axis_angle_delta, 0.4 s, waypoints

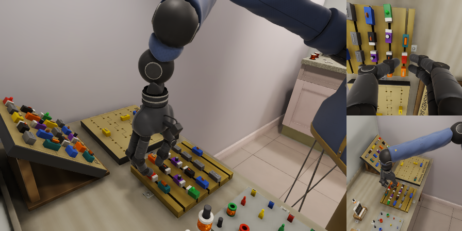R 735 184 856, 1 0 -100, 69 72 1, 21, tips 0 -22 177, 15 21 178, -15 21 178. Base. Camera 667 663 1261, 4 -88 -47, -99 -8 7

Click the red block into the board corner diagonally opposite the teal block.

position: 0.0 0.0 -2.8; rotation: -0.82 0.57 0.03 0.5; thumb: 0.0 0.0 0.0; index: 0.0 0.0 0.1; middle: 0.0 0.0 0.0
base: 0.0 0.0 0.0
